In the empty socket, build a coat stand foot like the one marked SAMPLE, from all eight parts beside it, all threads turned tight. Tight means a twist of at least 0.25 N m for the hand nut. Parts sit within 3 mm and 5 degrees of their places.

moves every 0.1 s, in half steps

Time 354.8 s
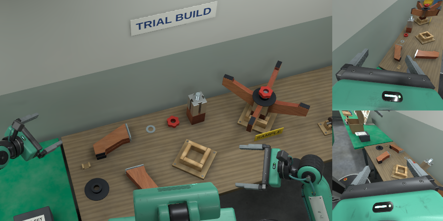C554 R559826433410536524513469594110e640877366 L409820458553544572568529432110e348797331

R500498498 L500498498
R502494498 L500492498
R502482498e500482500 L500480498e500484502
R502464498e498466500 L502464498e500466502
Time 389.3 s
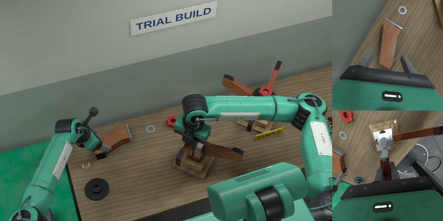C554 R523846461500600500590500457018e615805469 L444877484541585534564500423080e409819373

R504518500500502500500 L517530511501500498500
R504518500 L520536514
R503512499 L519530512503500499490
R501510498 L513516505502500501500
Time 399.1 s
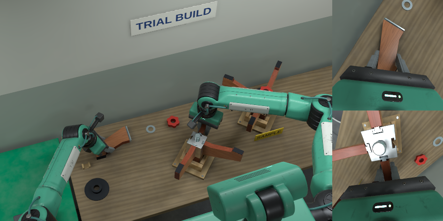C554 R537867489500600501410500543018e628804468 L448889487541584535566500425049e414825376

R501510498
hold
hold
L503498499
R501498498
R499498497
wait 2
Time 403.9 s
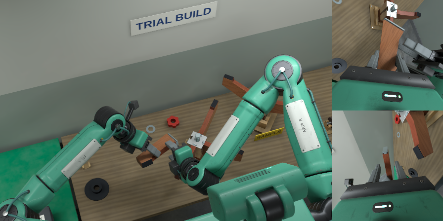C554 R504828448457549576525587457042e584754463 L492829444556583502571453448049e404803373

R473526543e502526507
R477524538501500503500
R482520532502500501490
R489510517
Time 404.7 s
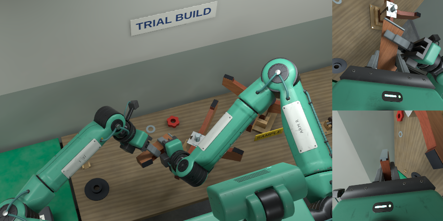C554 R498834457457549576524587458018e584759464 L492829444556583502571453448049e404803373

L503498499500500500513
hold
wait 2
L501496498
L490480498
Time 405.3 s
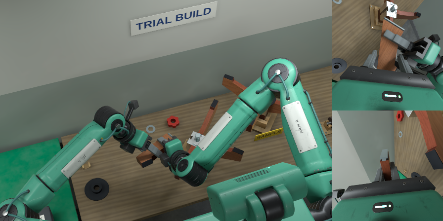C554 R498834457457549576525587458018e584759464 L492829444556583502571453448062e404803372

R503498499499502502500 L477462498
R507500505489508500500 L469462497501498503500
R514504514478518500500 L467478496503496503500
R524504533464528499500 L465506495506494507500
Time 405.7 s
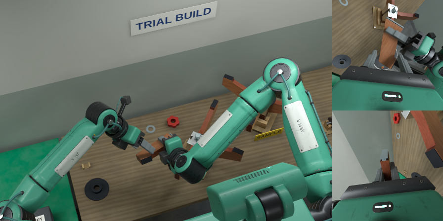C554 R499835459462555575521584449018e586759465 L486823443555583504573455448062e402800369

R532504551453536499500 L464538495507490509500
R536502563447540499500 L453566493510484514500
R537504565445542498500 L443584493511480517500
R537504561445544498500 L434592492513478518500
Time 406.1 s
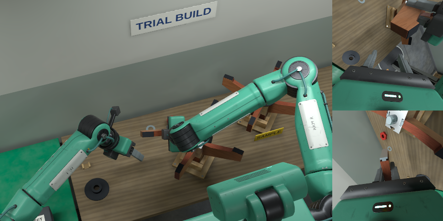C554 R506836472483580557503558419018e599762468 L475835443546588515582465454062e398802358

R535506554445544498500 L433596490514478518500
R534508541445542498500 L431596489514478518500
R532512529444542500500 L431598491514478520500
R527518514449540500500 L431596491514478520500
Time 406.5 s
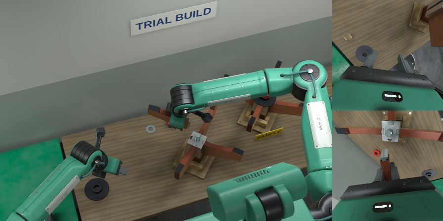C554 R512838481497597523474521406018e607768470 L460857441530590530592481466062e395806344

R521524501458534499500 L433594490514478518500e496510454
R514530497473522498500 L433588490514478518500
R510530497485510499500 L440580490513480518500
R506520496 L456560492510486514500
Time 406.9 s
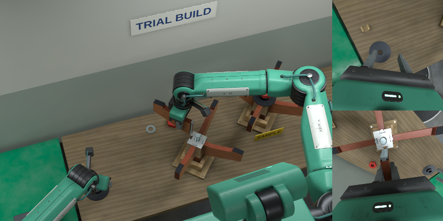C554 R515845482500600500458500409018e607776471 L446876439513590543598496479062e395809335

L471540493507490509500
L486518497
hold
hold
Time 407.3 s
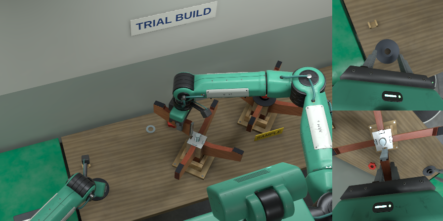C554 R515846482500600500458500409018e608776471 L442882439508589546599500484062e395810333

hold
hold
R502506501501502503500 L504514506500498500494
R504516501503502503500 L505530515
R504518501503502503500 L506536519
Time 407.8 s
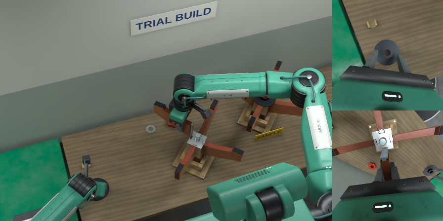C554 R515848482499600501457500410018e608777471 L442885440507589546599500485056e396812335

R503512499 L504528517501500503490
R503508499 L503514508
R501510496 L504502501500500500460
R501518496 L503498499500500500460
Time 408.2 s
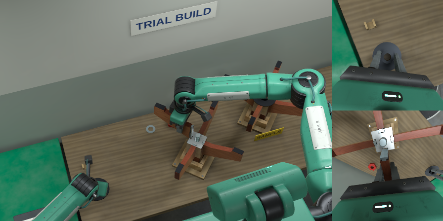C554 R515851482498600502456501410018e608779471 L442889443507589546599500485038e397815338

R503528499 L503498499500500500490
R503538499 L503498499500500500490
R503546499 L503498499500500500490
R503548499
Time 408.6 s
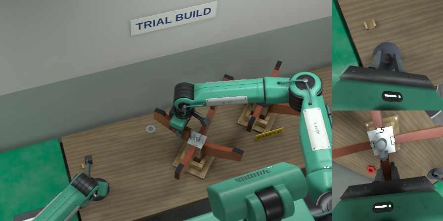C554 R515859482498600502457501410018e607783471 L442889443507589546599501485038e397815338

R503544499
R503532499
R503522499
R503510499
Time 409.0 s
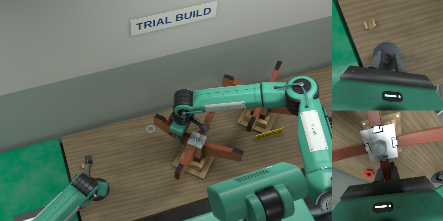C554 R515867482498600502457501410018e606788471 L442889443507589546599501485038e397815338

hold
R503498499
hold
R503498499500500500524 L503494499
L504476500
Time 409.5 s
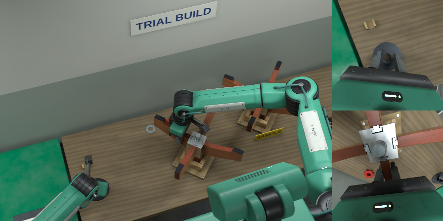C554 R515867482498600502457501410031e606788471 L442889443507589546599501485038e397815338

R503494499 L508452501
R504472500 L524434505500502500500
R504446500 L542430507e497484525
R506420502497508501500 L568428513500504500500e503492544
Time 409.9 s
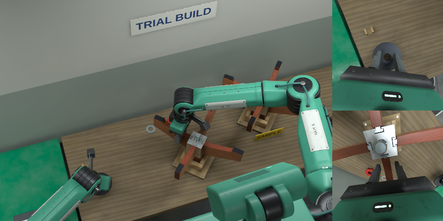C554 R516862482498600502456501410042e607785471 L447878444507589546599500484038e396812340

R509408505493520502500 L590432517500506500500e510504559
R517412513487542501500 L601434521500506500500e515510572
R518430520478564500518 L600436523502506501500e523510581
R513452527474574501500 L599434527502508501500e527506587
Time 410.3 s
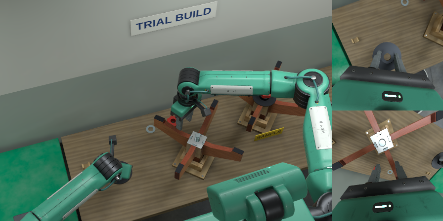C554 R518844485496600493432492427052e611778471 L466864448509589546598501480038e399813354

R502472529473576503500 L600434529500510500500e532500596
R491494529473576503500 L599434531500510500500
R484510530473576503500 L599436533500510500500
R476522534475574503500 L599438533500512500500
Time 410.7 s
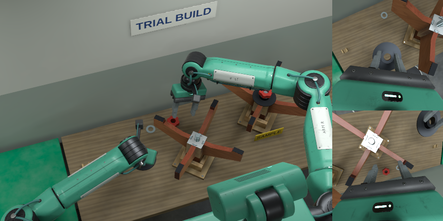C554 R516842492486596478404481478060e612781471 L487851455512589545596501473038e407812374

R471530536475574503500 L599438533500514500500
R467540537475576503500 L603446526501512498500
R463546535474576501500e475536499 L607458521503510499500e567484588
R459552534476576502500 L604478507502508501500
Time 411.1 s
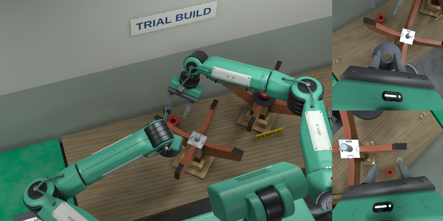C554 R509851500470591472409480536060e608789471 L509840461516589543593500464038e420810394

R456560532476576502500 L594494495500506500500
R451574528475576503500 L571506486
R444584524475574503500 L545508487
R440592516478568502500 L523506490501502498500
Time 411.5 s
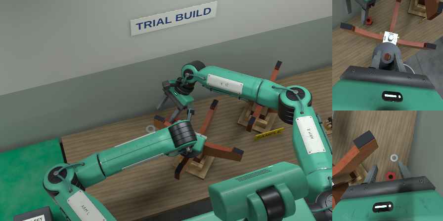C554 R499866507453585477443491582060e602799470 L525841460517589543592500462038e430811404

R443590508482560502500
R456574503489544502500
R470550499494526500500
R486524497498512499500
